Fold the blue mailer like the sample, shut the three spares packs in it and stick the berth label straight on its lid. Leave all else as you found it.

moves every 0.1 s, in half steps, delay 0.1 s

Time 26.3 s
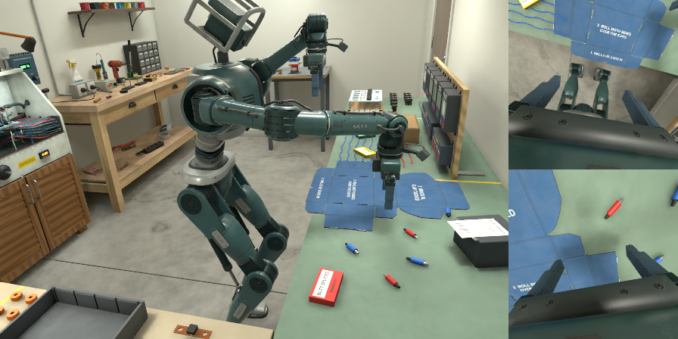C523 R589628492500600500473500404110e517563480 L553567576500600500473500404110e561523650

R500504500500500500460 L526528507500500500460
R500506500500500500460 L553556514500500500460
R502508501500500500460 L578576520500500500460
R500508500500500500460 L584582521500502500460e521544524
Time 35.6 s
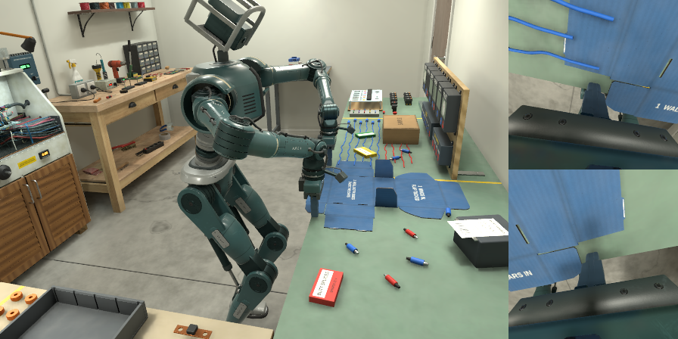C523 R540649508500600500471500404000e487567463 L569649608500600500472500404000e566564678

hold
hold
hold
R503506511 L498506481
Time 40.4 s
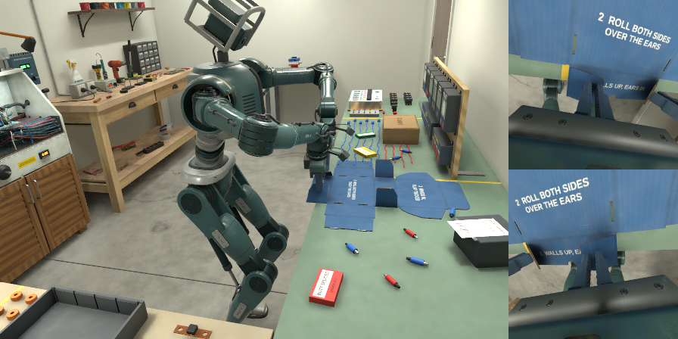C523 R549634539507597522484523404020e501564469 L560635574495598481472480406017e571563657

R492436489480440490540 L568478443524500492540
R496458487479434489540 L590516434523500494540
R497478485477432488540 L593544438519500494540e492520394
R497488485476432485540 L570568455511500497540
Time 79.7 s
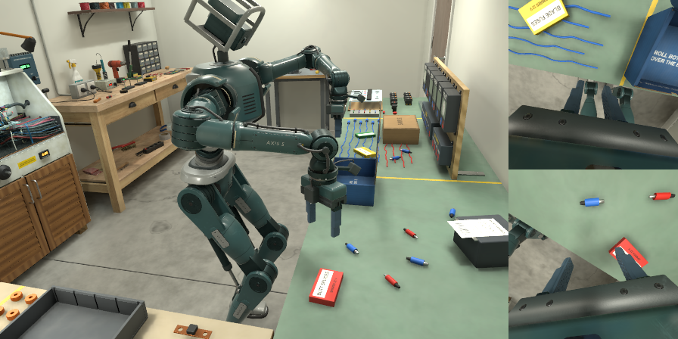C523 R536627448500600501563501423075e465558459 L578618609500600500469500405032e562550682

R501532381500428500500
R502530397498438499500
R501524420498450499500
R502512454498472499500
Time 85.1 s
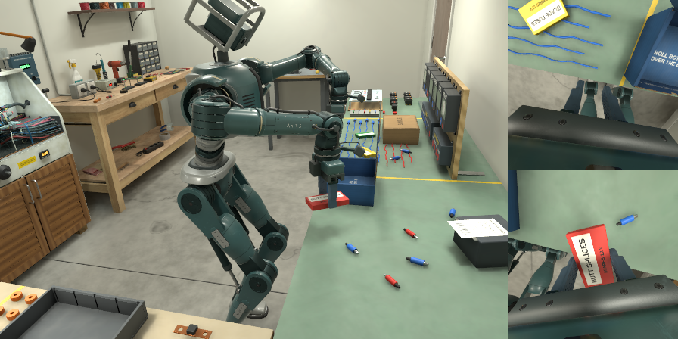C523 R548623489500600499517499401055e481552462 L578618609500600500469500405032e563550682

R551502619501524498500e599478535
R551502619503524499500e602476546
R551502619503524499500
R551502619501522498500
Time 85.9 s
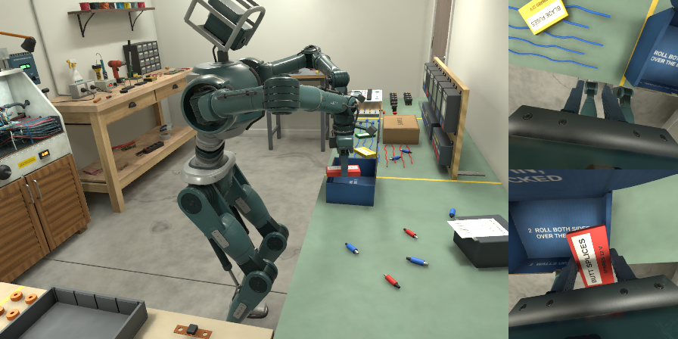C523 R570624539500600500482500402055e522547488 L578618609500600500469500405032e563550682

R548502611500522500500
R542500596501518498500
R533500576501514498500
R518500543501510498500e519498541
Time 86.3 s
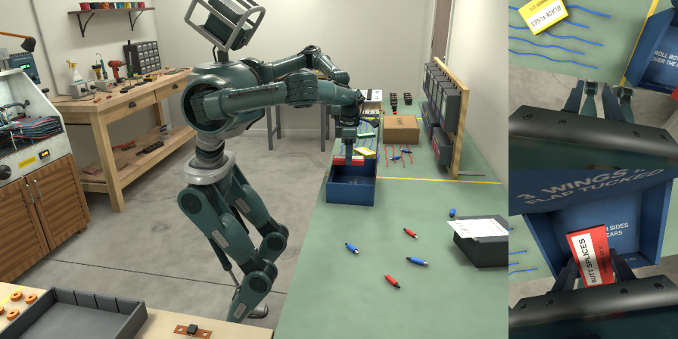C523 R579624560500600500469500405055e533549505 L578618609500600500469500405032e563550682

R506500514e504494513
hold
hold
hold
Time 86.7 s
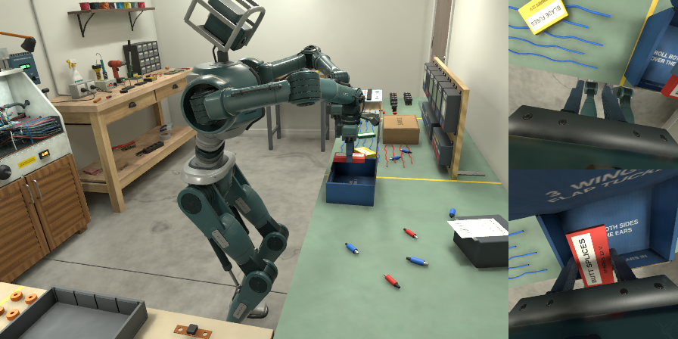C523 R580624562500600500467500406055e534549507 L578618609500600500469500405032e563550682

hold
R522530498500498500500
R538562497
R529586497
R512590499
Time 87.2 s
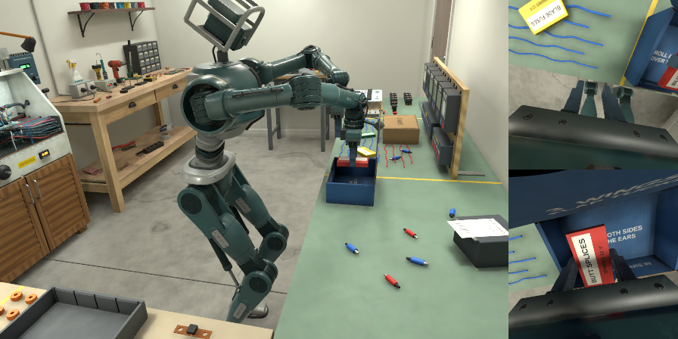C523 R585632561500600500467500405055e536556510 L578618609500600500469500405032e563550682

R500576500e507540513
R499554502e504524509
R500528500
R498512499500500500513
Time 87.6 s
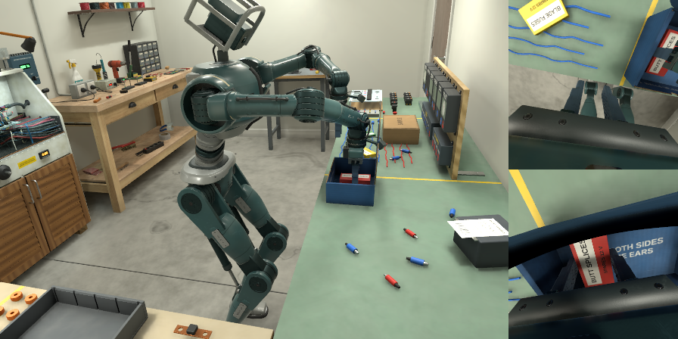C523 R585647561500600500468500405055e537563512 L578618609500600500469500405032e563550682

hold
hold
hold
hold
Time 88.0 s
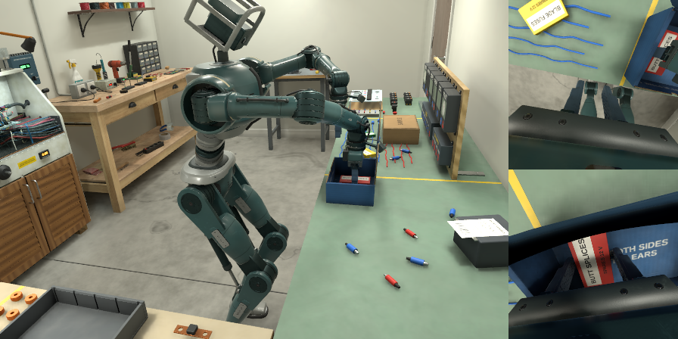C523 R585648561500600500467500405068e537563512 L578618609500600500469500405032e563550682

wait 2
R502464501 L517508511500470500538e497500505
R500430500 L534516522500438500500e495500509
R493404501 L541520530500424500500
R480400499 L540518527500424500500
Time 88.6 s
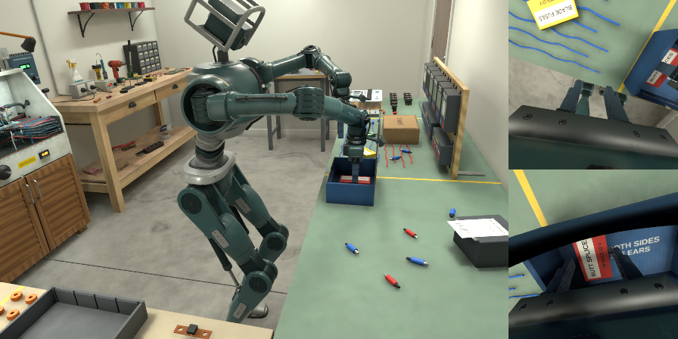C523 R585638561500600500467500405068e536556510 L582620612500600500497500400049e562550684

R463416472e472442454 L540518527500424500500
R446444438e456452428 L540518527500424500500
R439470414e444468412 L540520527502426501500
R440486403e436480411 L538520527500426500500
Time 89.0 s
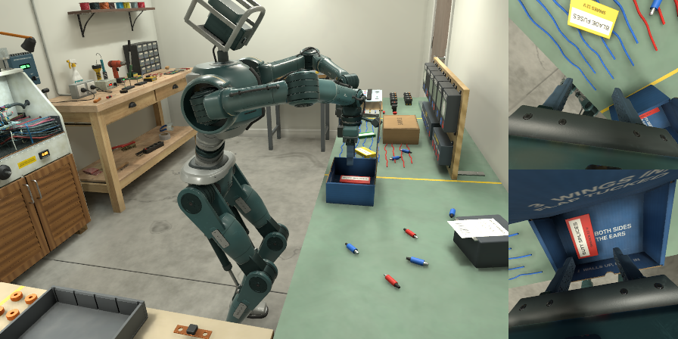C523 R576622553501600500468500405068e528546496 L591624618500600500551500414070e561553685

R442492400 L538518527500424500500
R440492399 L540518527500424500500
R440492399 L540518527500426500500e500500500
R442492400 L540520527501426498500e501500498
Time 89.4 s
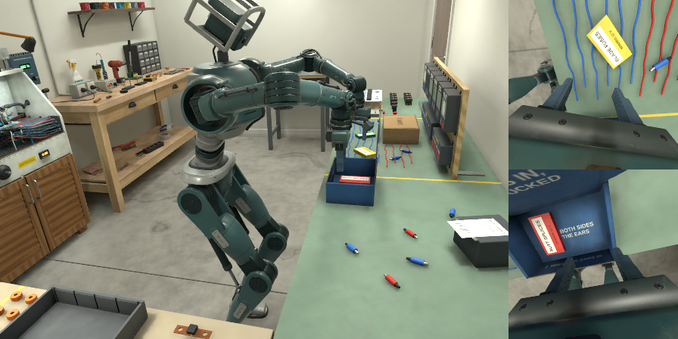C523 R563620532501600501468501405068e511545478 L599628623499600499589500454070e561554686

R444492403 L540516527501424498500
R447492407497500501500 L540518527502424501500
R454494420e423504462 L540518527500424500500
R463494436 L537518524500430500500
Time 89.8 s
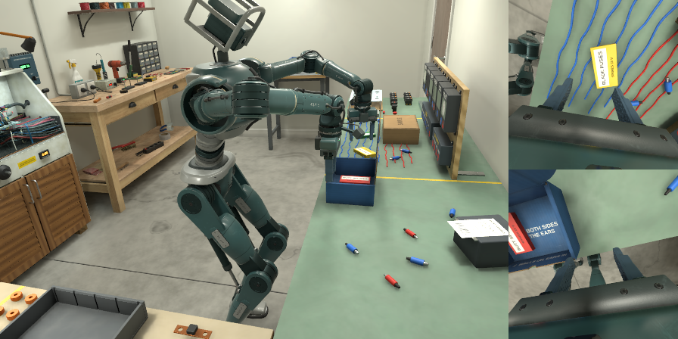C523 R551618512501600500468500405068e492546466 L608632629499600500600501508070e562556685

R477496466 L523512516500456500500
R493500487
hold
L502500501501500498500
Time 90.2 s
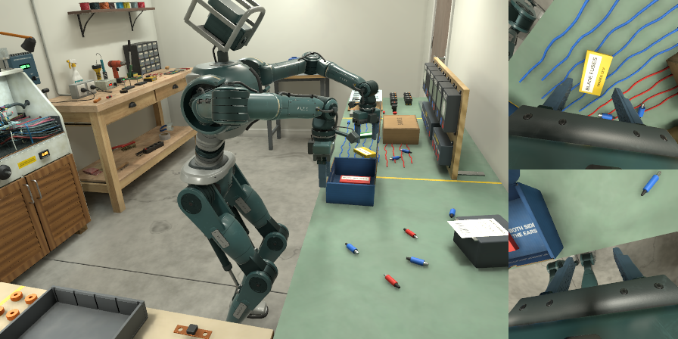C523 R547618506501600500468500405068e487547465 L612634632499600500594501534070e562557685

hold
hold
L502522492500502500500
L505544487500504500500
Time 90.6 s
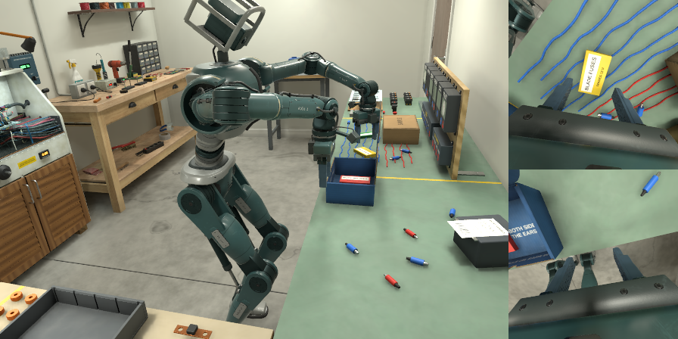C523 R547618506500600500468500405068e488547465 L612634632500600500594500534070e563557684

L504556488
L503552495
L501542498
L500532500
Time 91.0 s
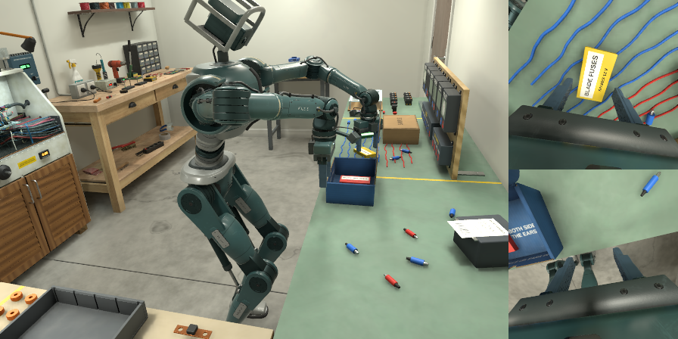C523 R547618506500600500468500405068e488547465 L613645630500600500595500533070e564563680

L500518500
hold
hold
L500500500500500500496
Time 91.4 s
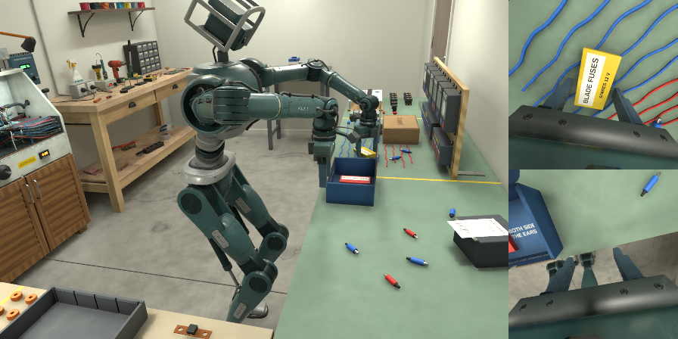C523 R547618506500600500468500405068e488547465 L613649630500600500595500532070e565564680

hold
hold
L500500500500500500496
hold
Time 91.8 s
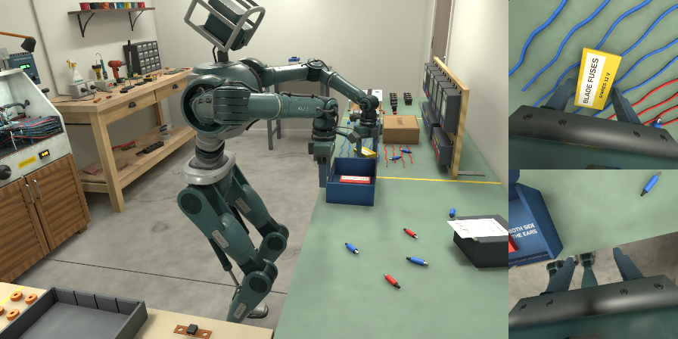C523 R547618506500600500468500405068e488547465 L613649630500600500595500532062e565564680

L500500500500500500496
hold
L500498500500500500496
hold
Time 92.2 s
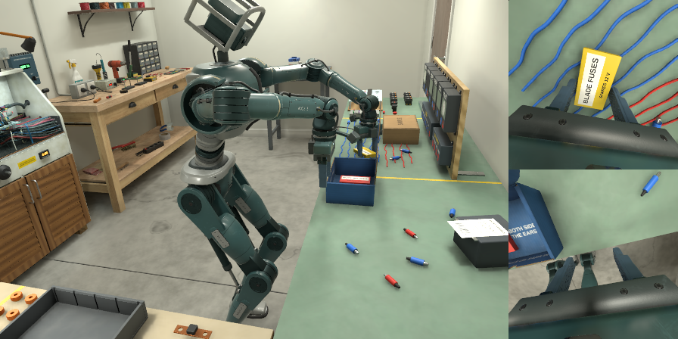C523 R547618506500600500468500405068e488547465 L613649630500600500595500532054e565564680

L500500500500500500496
hold
L500500500500500500496
hold
L500500500500500500496
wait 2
L500462500
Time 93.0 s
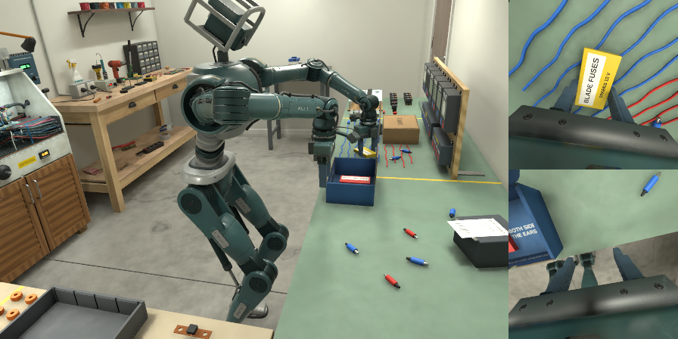C523 R547618506500600500468500405068e488547465 L613648630500600500595500532051e565564680

L498422499
L488398498500504500500e487448520
L476402499500514500500
L471430499500536500500
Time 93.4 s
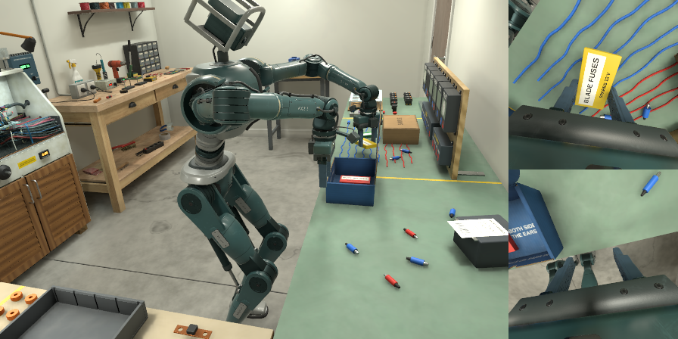C523 R547618506500600500468500405068e488547465 L611632630501600500595499530051e562555685

L469462500499560502500
L465484498499572502500
L462490499500572500500
L460492495500572500500
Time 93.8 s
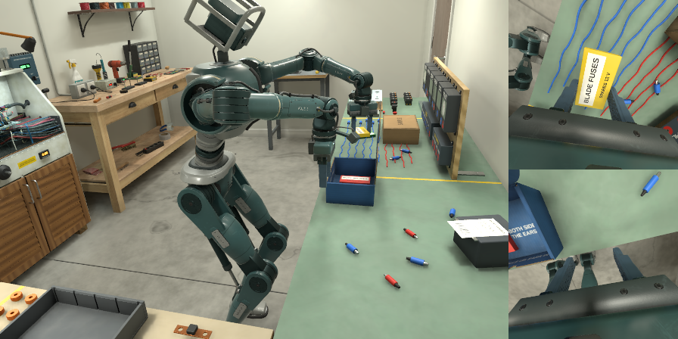C523 R547618506500600500468500405068e488547465 L604625630500600500599500487051e559553689

L458494494500574500500e492496512
L461498489502574501500e494494508
L461498480500572500500e501498498
L456498455500568500500e509498487
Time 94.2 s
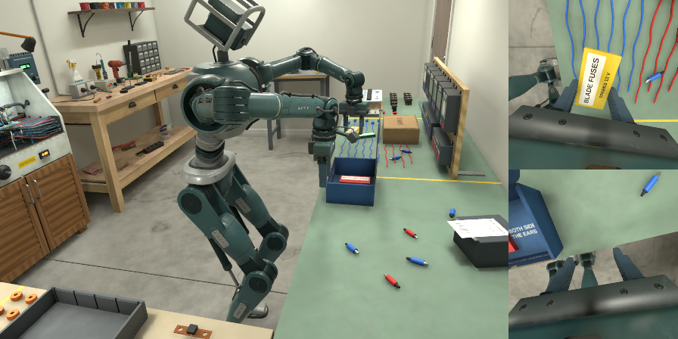C523 R547618506500600500468500405068e488546465 L596624628500600500579500438051e557553691

L453498430500560500500e523490460
L458500404502552501500
L465500385499546502500
L469502378499542502500
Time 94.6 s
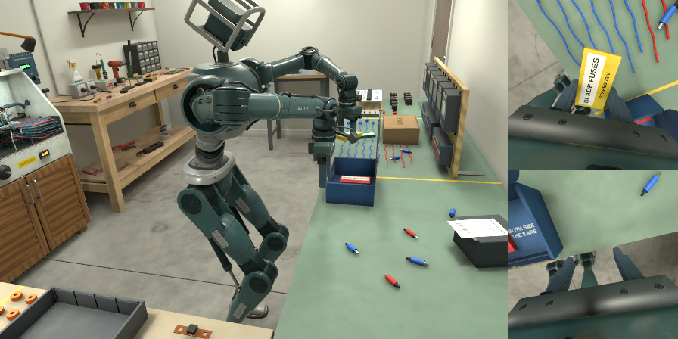C523 R547618506500600500468500405068e488547465 L587623611500600501545500411051e564551678

L470502376498542499500
L471502374498542499500
L470500376498542499500e520502387
L471500377500540500500e511500384
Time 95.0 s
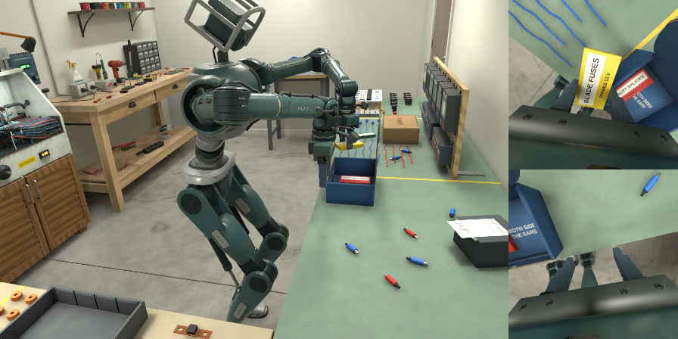C523 R547618506500600500468500405068e488547465 L580624585500600500516500401051e571552655

L471500377500540500500e502506384
L470502379500542500500e493512384
L472502384498540499500
L476502399498534499500
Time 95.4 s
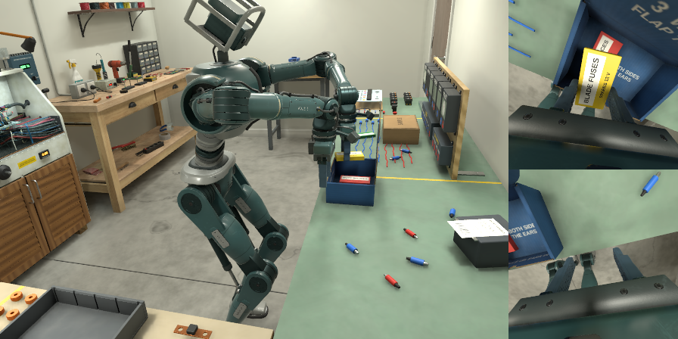C523 R547618506500600500468500405068e488546465 L573624559500600501485501401051e570554630

L481502420498526499500
L490498454498516499500
hold
L502500501
